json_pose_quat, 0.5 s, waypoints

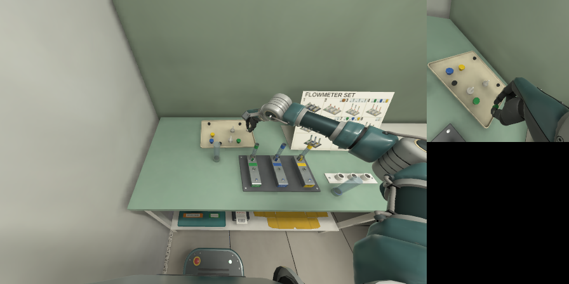R 626 -166 989, 1 -1 -100, 96 28 1, 0, tips 15 36 124, 16 57 125, 6 44 67, -10 41 60, -22 41 54. Base. Camera 131 -3 1478, 64 1 -77, 2 -100 0
{"arm": {"position": [0.626, -0.166, 0.989], "rotation": [0.007, 0.600, 0.800, -0.001], "gripper": 0.000, "thumb": [0.015, 0.036, 0.124], "index": [0.016, 0.057, 0.125], "middle": [0.006, 0.044, 0.067], "ring": [-0.010, 0.041, 0.060], "little": [-0.022, 0.041, 0.054]}, "base": [0.000, 0.000, 0.000]}

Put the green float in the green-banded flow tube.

{"arm": {"position": [0.535, -0.179, 1.048], "rotation": [0.003, 0.512, 0.859, -0.004], "thumb": [0.016, 0.042, 0.122], "index": [0.017, 0.052, 0.124], "ring": [-0.010, 0.041, 0.059], "little": [-0.021, 0.040, 0.054]}}
